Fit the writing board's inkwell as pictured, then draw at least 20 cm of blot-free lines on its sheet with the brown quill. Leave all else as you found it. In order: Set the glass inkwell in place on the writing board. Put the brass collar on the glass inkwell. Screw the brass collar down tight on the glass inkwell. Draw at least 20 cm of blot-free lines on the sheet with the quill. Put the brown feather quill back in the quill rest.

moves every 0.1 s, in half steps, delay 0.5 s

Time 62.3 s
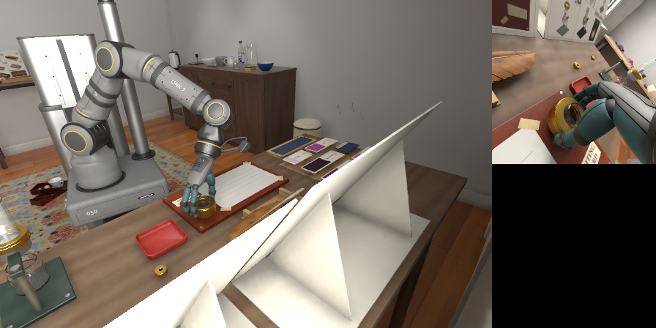C526 R471591382501600500446500416055t511506605i518574605m503573605e417515436

R625486508498398480500t500499500
R632496509500392478500i500499500m500499500
R634502509502390478500
R632508509504394478500
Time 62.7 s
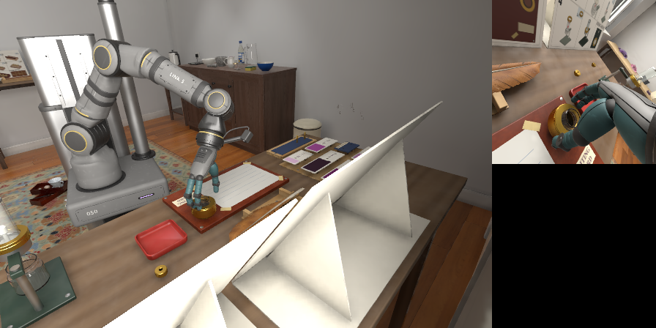C526 R476583382503600500458501409068t512500605i518581605m503580605e414513436

R619510506504404480500
R601512504504420481500
R574510501502440484500
R552508499503458488500
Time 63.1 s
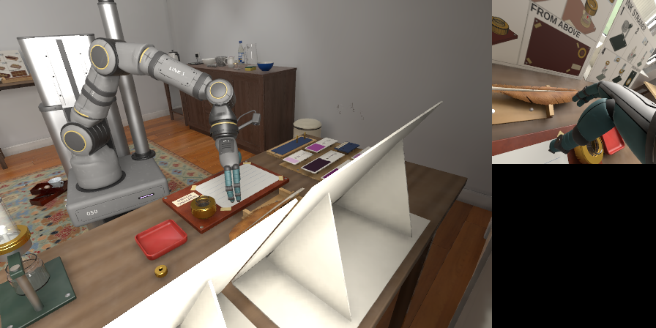C526 R497581384512599504513503401071t512497605i518581605m504581605e414514433

R528506499503474492500
R512504499
hold
hold
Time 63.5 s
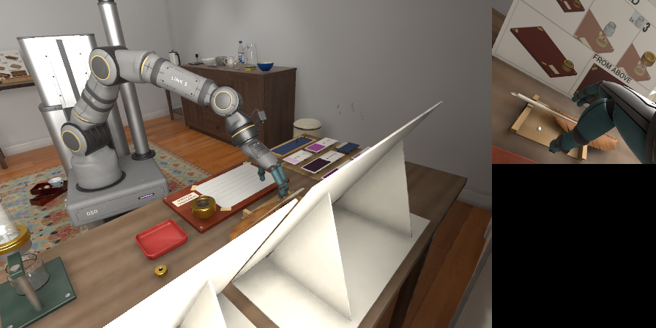C526 R516582386517598514560501420071t512497605i518580605m504581605e418520423

R500502498
hold
hold
R500514502500504500500t500504500i500494500m500494500
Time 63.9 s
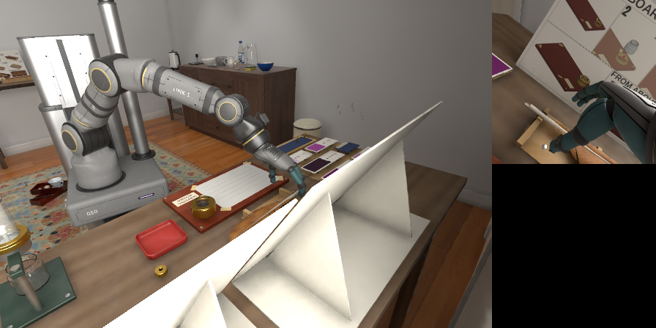C526 R521583386518597518572500430071t512497605i518580605m504581605e419522419

R503528506500508502500t500510500i500488500m500489500
R505542510500508502500t500510500i500488500m500488500
R507546511500508500500t500510500i500488500m500488500
R505544508500506500500t500510500i500488500m500488500
R505536508t500510500i500490500m500489500
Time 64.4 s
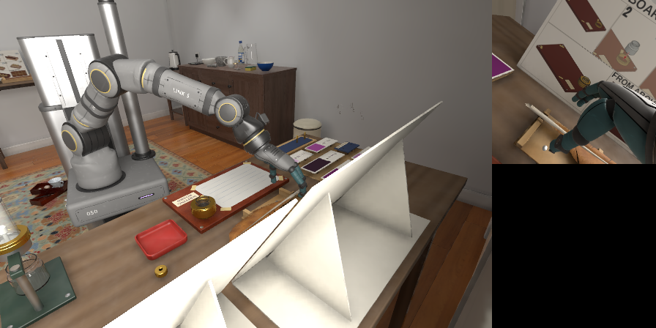C526 R521583386519597518571499430068t512498605i518579605m504580605e419522419

R502526504t500510500i500495500m500495500
Rt500500499m500499500
Rt501506499i500494499m500496499
Rt500502500i500499500m500498500
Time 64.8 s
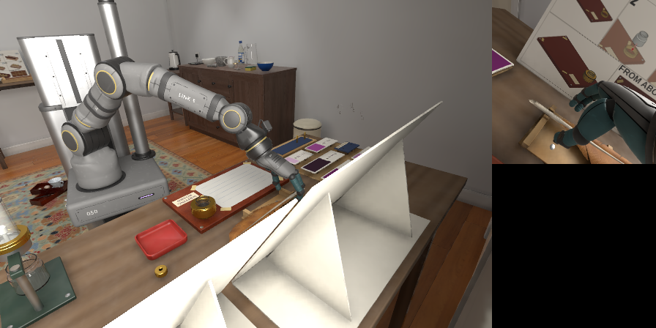C526 R522590388519597517568500427040t512511605i518563605m504564605e422524421

Rt501505499i500497499m500498499
Rt501513497i500492498m500496499
Rt500502500i500499500m500499500
Rt500508498i500496499m500497499
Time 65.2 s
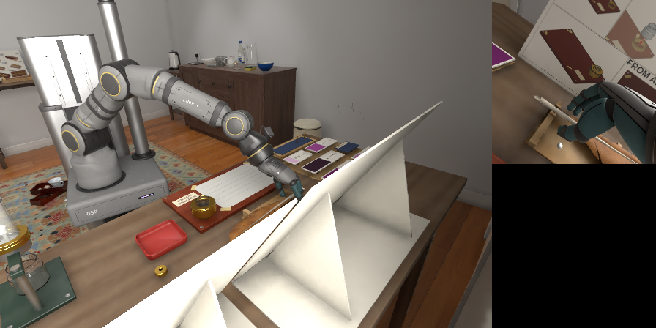C526 R523593388519597517568500427027t512518604i518557605m504558605e423525422

R498500498t499495502i500506502m500502501
Ri500505501
hold
hold
